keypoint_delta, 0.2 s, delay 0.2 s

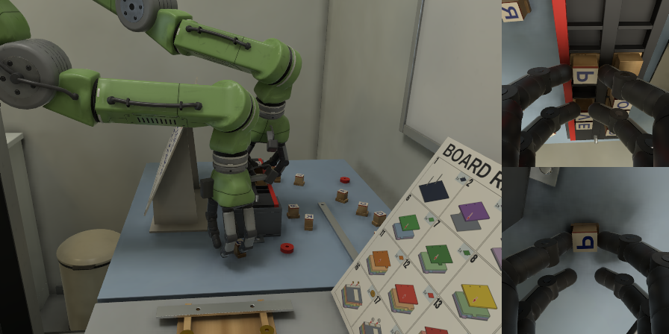R -31 406 671, 0 100 0, 45 0 -89, 18, tips 18 -17 147, 18 17 147, -18 16 147, -18 -16 146. L 28 337 870, -8 95 30, -99 -6 -9, 20, tips 19 17 147, 18 -18 147, -18 -12 145, -18 11 145. Base. Camera 434, 1 36 93, 100 -2 0

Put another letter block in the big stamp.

R500500500508500484492500516t500513495i500481492m500482493r500518493 L500500500491499499510500501t500505500i500496500m500492501r500510502
